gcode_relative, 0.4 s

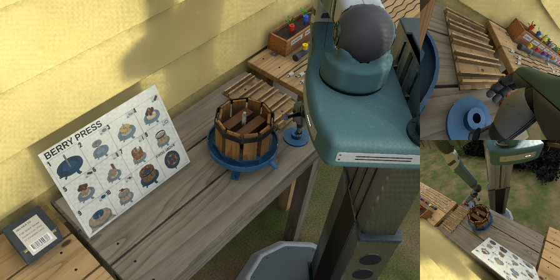R 79 -347 50, 0 0 -100, 1 -100 0, 61, tips 15 9 124, 21 85 125, 4 85 125. Base. Camera 323 768 1153, 4 -68 -73, -100 -5 -1

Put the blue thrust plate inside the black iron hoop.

G91 G1 X0.0 Y0.3 Z-5.9 A0.0 B0.0 C0.0 S51.3
M100 (thumb) -0.2 5.4 0.0
M100 (index) 0.0 -6.2 0.0
M100 (middle) 0.0 -4.8 0.0
